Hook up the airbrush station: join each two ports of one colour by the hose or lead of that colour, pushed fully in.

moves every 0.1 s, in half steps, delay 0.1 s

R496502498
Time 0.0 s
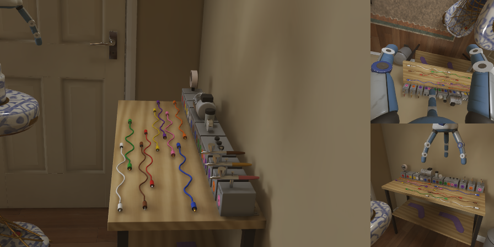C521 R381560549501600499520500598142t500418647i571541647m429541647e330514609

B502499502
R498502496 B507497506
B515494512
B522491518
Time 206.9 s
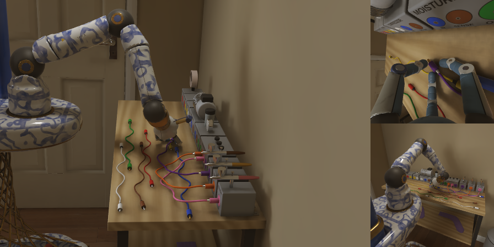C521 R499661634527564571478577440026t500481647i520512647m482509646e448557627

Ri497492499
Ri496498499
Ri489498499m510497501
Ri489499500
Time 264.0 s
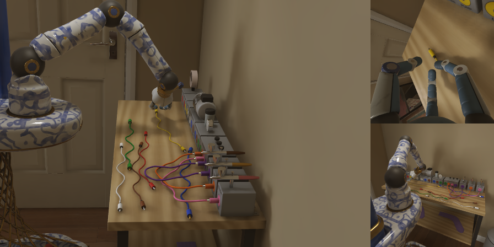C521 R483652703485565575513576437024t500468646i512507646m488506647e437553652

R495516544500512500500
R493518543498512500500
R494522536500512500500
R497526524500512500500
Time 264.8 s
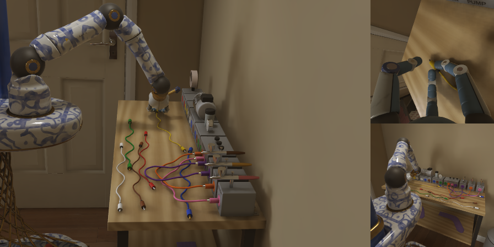C521 R482659715496564577504577436024t500468646i512507646m488506647e435556657

R474502499500484500500
R474502498500484500500
R485500493500488500500
R497498487
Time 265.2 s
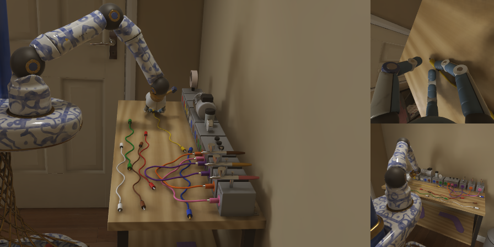C521 R476660715488564576510577437024t500468646i512507646m488506647e435556658

R504502482
R504508482
R503512486
R502512490
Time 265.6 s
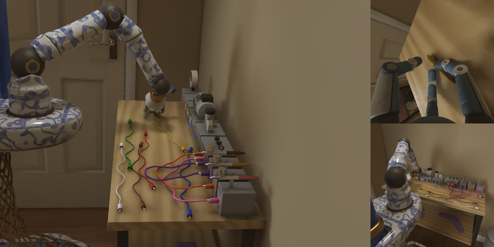C521 R476660712486564575512577437024t500468646i512507646m488506647e436556656

R501510496
R500508500
R500506500e495498505
Ri500501501m500501500
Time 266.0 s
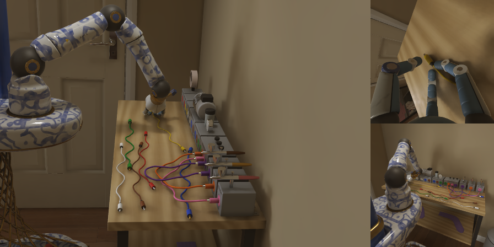C521 R476662711486564576512577437024t500468646i512506646m488506646e437557656

Ri499502502
Ri499503503m500503501
Ri492499500m508499499
Ri487497498m511497499
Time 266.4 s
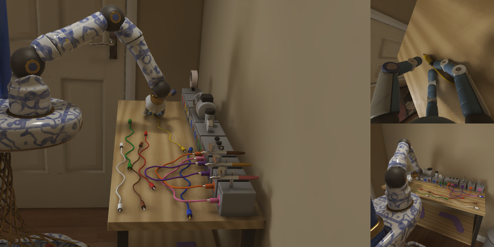C521 R476662710486564576512577437023t500468646i511505647m488506646e437558657

Ri484496495
Ri484496492
Ri484496490
Ri490499493
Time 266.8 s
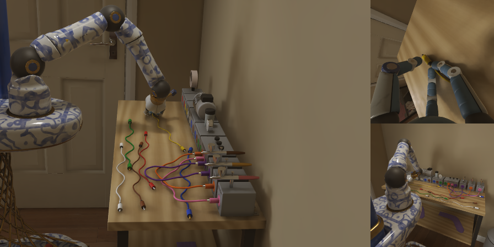C521 R476662711486564575512577437017t500468646i507503648m491504648e437558657

Ri495500495m509499497
Ri497500496
Ri496500497m508498498
Ri495500498
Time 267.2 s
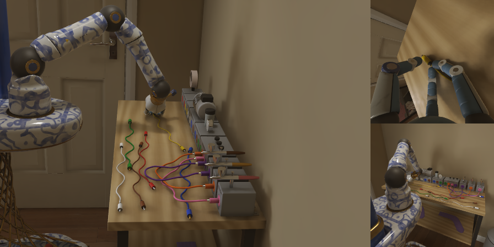C521 R476662711486564575512577437017t500468646i510503647m494504647e437558657

hold
Rm505498498
hold
R500498500
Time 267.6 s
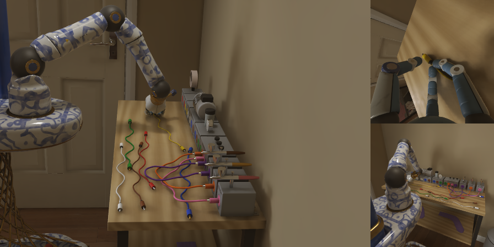C521 R476662711486564575512577437017t500468646i512503648m496503648e437558657

R500484500
R500470500
R500466500
R500470500
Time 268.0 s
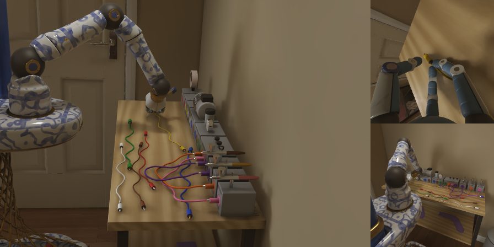C521 R476659711487564576512577437017t500468646i512503648m496503648e435555656

R498484500
hold
R500502500
hold
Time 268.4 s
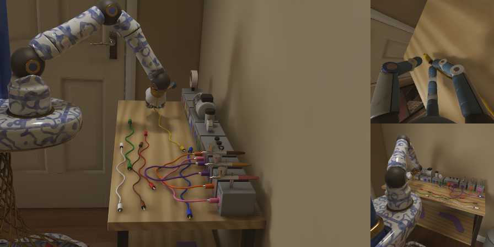C521 R476654711487564575512577437017t500468646i512503648m496503648e434552655

hold
R508494510504506501500
R517488518506512501500
R515490517504522501500
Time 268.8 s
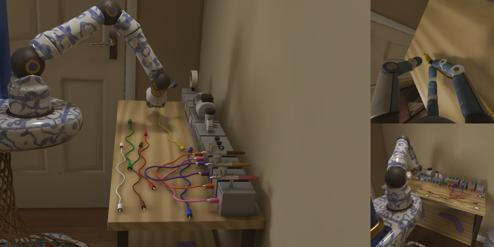C521 R478653712488563577510578438017t500468646i512503648m496503648e434552655

R507496514502532500500
R504498511502536498500
R502500509502536498500
R502502511502536500500
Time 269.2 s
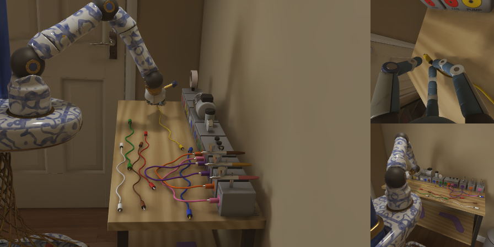C521 R480651715507561579495579439017t500468646i512503648m496503648e431548655

R504502511502536500500
R504502511502536498500
R502504511500536498500
R501504513500536498500
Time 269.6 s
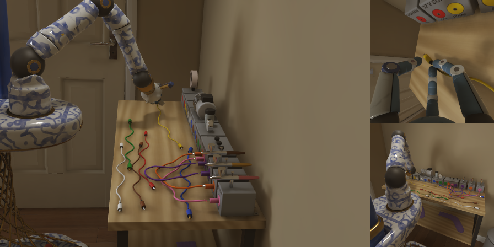C521 R482652717528560575479580444017t500468646i512503648m496503648e427545658

R504504511500536498500
R504506511502536498500e447496546
R504506511502538498500e437502558
R505504513500538498500e430506561
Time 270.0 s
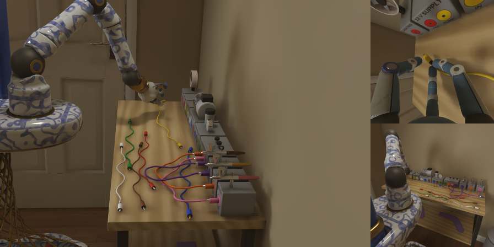C521 R483652719547559566465581453017t500468646i512503648m496503648e419544665

R506504511500538498500e426512558
R506506511501538496500e420518557
R507504514501538496500e417524556
R508504512501538496500e410532557
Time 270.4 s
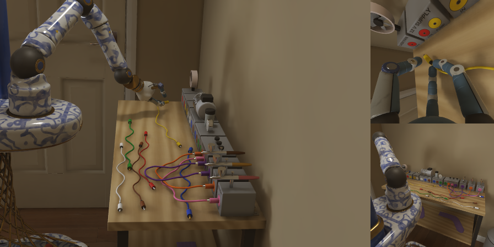C521 R484653721564558551455582464017t500468646i512503648m496503648e404548678

R508504512501538496500e409542554
R508502512499538496500
R510502512499538496500
R510504510501538496500
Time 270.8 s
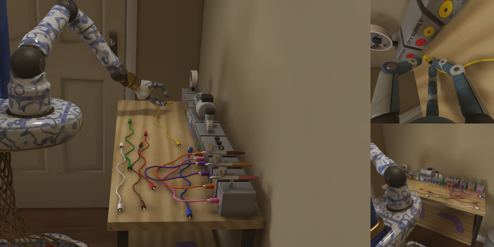C521 R486653723577556529447583480017t500468646i512503648m496503648e383560692

R512504511501538496500
R512504511501538496500
R512502513499534494500
R519504514500522492500
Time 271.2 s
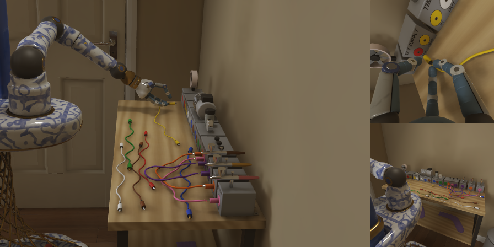C521 R488654725583555511445583494017t500468646i512503648m496503648e370576697

R528506512502512492500
R522506505
hold
hold
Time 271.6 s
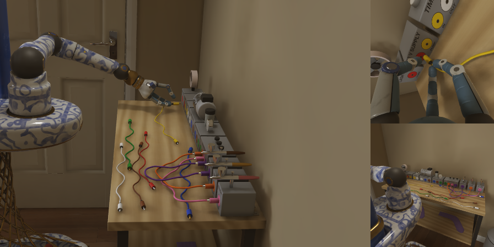C521 R492655727585553504447585498017t500468646i512503648m496503648e367593699

hold
R502502498
hold
hold
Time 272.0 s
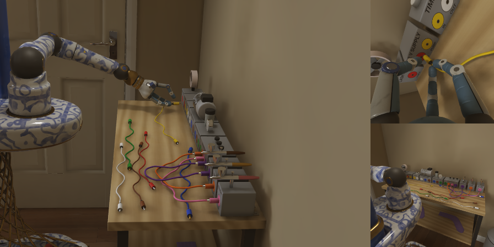C521 R492655727585552504448585498017t500468646i512503648m496503648e367593699

hold
hold
R503504486500504502500
R503508474499506506500
R504508470499506506500
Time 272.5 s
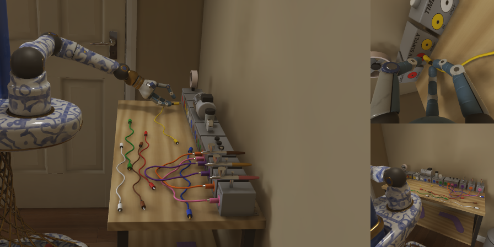C521 R493655725585553503447585499017t500468646i512503648m496503648e368592699

R505506477499506504500
R503506484
hold
hold
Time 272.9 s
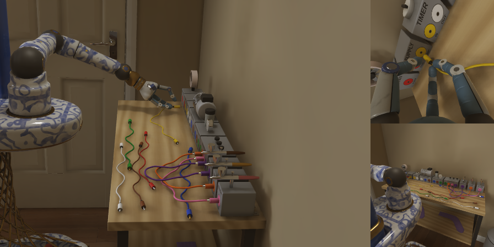C521 R494656720583555500445583500017t500468646i512503648m496503648e369590699

hold
hold
R508496500
R516492499
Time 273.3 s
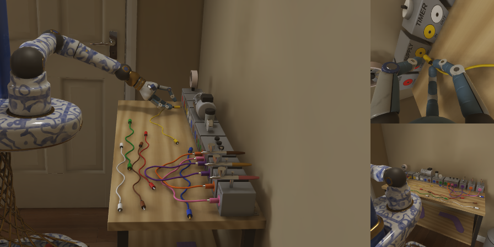C521 R494656720583555499445583500017t500468646i512503648m496503648e369590699

R516498501
R509504504
R505506505
R505506503e502506500
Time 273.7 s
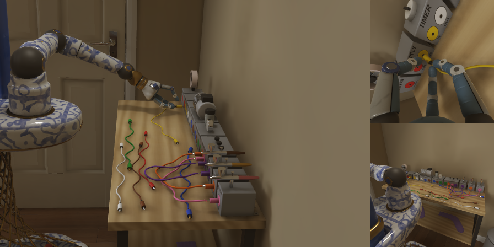C521 R496655720583555499445583500017t500468646i512503648m496503648e372590699

R505506503
R505506503
R506504501
R506500501500502502500
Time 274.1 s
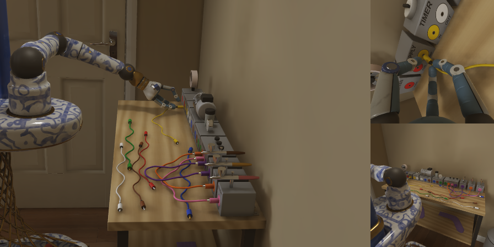C521 R498656721583555499445583500017t500468646i512503648m496503648e373592699

R508498502499504504500
R510496502499504506500
R508498502
R506500501500502502500
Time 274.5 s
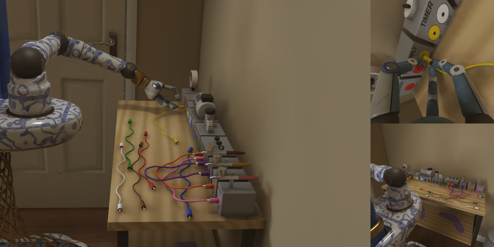C521 R499656722582558497442582501017t500468646i512503648m497504648e375592699

hold
hold
hold
R506506499501500484500
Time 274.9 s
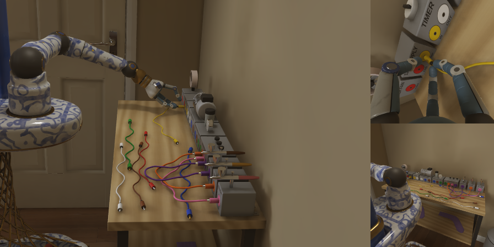C521 R499655722581558496442581501017t500468646i512504648m497504648e376591699

R510508500500500469500
R512506502499500465500
R514504503500500471500m504497498
R512504503500498482500
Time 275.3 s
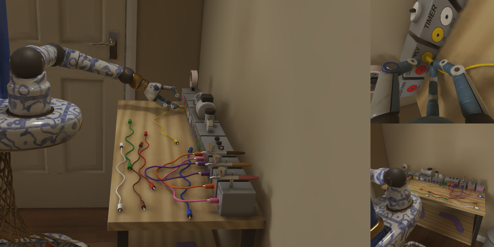C521 R500656722589545496455590501017t500468646i511504648m498504647e370606698

hold
R508502500
hold
hold
R500502498
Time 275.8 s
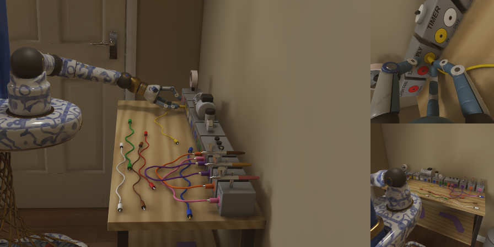C521 R500656722593538497462593501017t500468646i512505648m499505647e368614696

R495502497
hold
hold
R500502500
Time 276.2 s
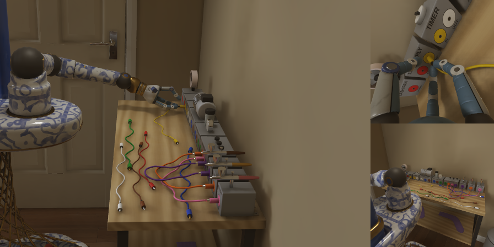C521 R499656722593537497463593501017t500468646i511504648m498504647e367614696

hold
Ri500503498m493503499
Ri500503499m491503500
Rm492502499
Rm495501500
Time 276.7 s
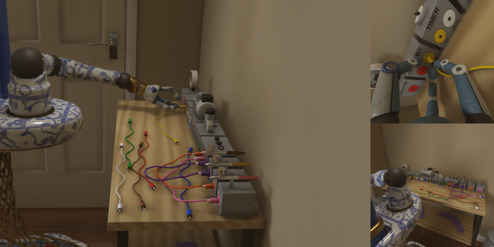C521 R500656722593537497463593501022t500468646i512506647m492506647e367614696

hold
hold
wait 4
R491480496500502500500
R482458488500506502500
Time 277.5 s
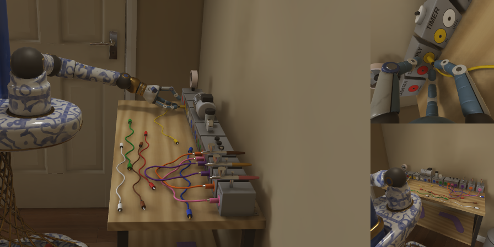C521 R499656722593537497463593501024t500468646i512506647m488507647e367614696

R482458468501516506500e482462506
R491470447500528508500e491480502
R495486438502534509500e505484503
R498494434502536509500e514488503
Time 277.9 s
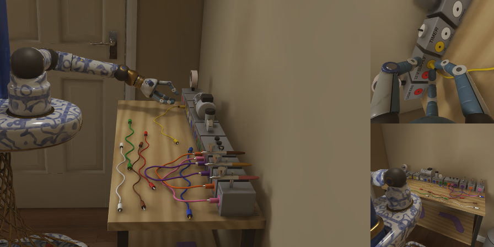C521 R496648715590541487460591505024t500468646i512507647m488507647e364608697

R500500433502536509500
R502502433502536509500
R502500433504534509500
R502500431504534509500
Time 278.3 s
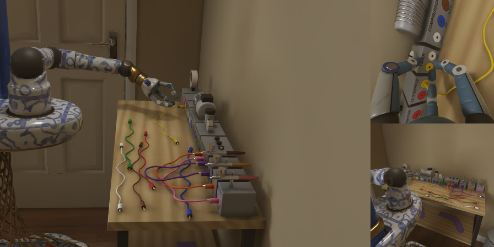C521 R496647700581547465457588518024t500468646i512507647m488507647e368606698

R500502431504536509500e535488501
R500502433504536509500
R502502433507534508500
R502502431507534508500
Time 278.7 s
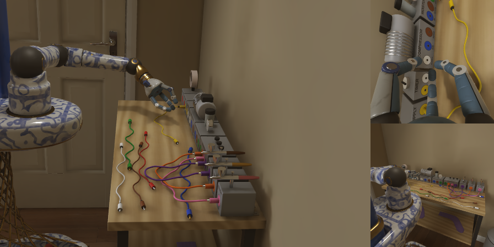C521 R495647685566554448457584533024t500468646i512507647m488507647e375604698

R500506433507534508500e546488497
R500510433507534506500
R500516434507534506500
R499520438507532506500
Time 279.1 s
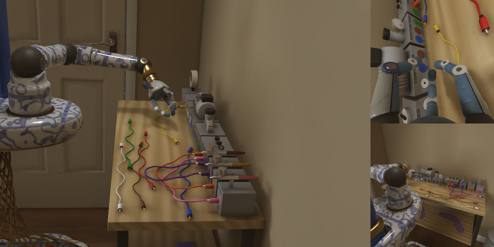C521 R495648669549560436464580547024t500468646i512507647m488507647e384601698

R499520449505524503500
R498516461503516503500e519498496
R499510477504510501500e515500497
R499504494
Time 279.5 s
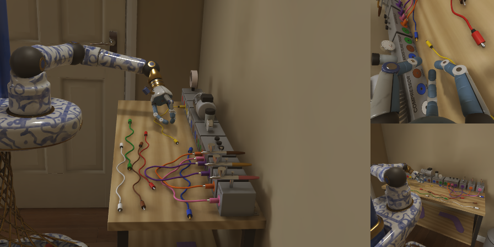C521 R494652658534564431471577557024t500468646i512507647m488507647e392600696

R498502500500500500500
hold
R502504498
R507510479500502500500
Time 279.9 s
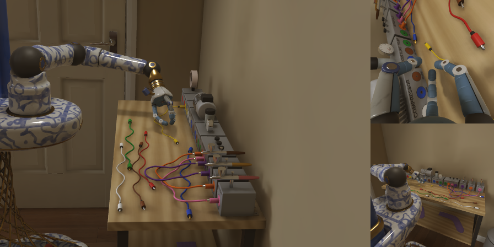C521 R494652657533564431472577558024t500468646i512507647m488507647e393601696

R513518460500504500500
R517520448500506500500
R516522446500506500500e528510492
R514528452500504500500
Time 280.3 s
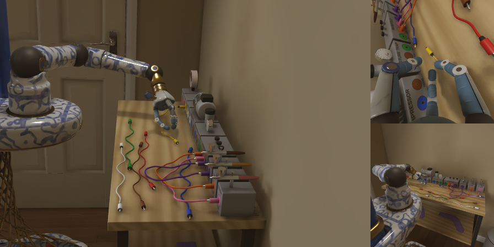C521 R497655649531564430474577559024t500468646i512507647m488507647e397602695

R513532460500504500500
R507530475
R502524490
R500514498
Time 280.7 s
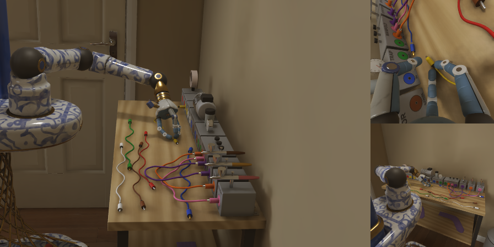C521 R499661641529564429475576560024t500468646i512507647m488507647e401605693

hold
Rm500501500
Ri501503500m500502501
Ri493499498m507498499
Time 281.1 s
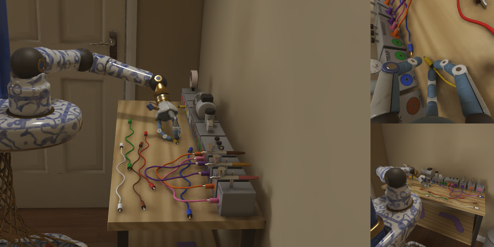C521 R499662641529564429475577559023t500468646i512505647m489506646e401606693

Ri490497498m510497499
R500504500
Ri495500499m506499499
Ri495501499m505501499
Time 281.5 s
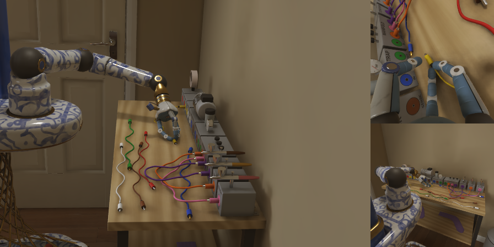C521 R499663641529564429475576560018t500468646i508504647m492504647e402606693

hold
hold
hold
hold
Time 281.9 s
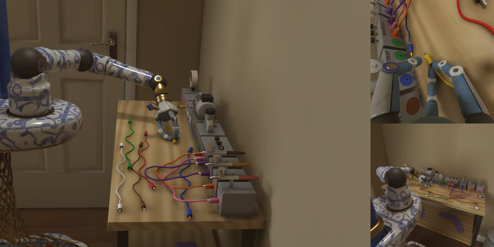C521 R499662641529564429475577559018t500468646i508504647m492504648e401606693

hold
R500486500
R500470500
R500464500i494499498m506499498
R500470500i493498498m507498498e495486503
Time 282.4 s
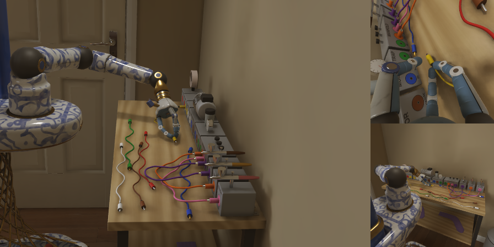C521 R499658641529565429475576560018t500468646i508505648m492505648e401603693

R500482498i492498497m508498497e498492502
Rm509497497
Ri491498497
hold
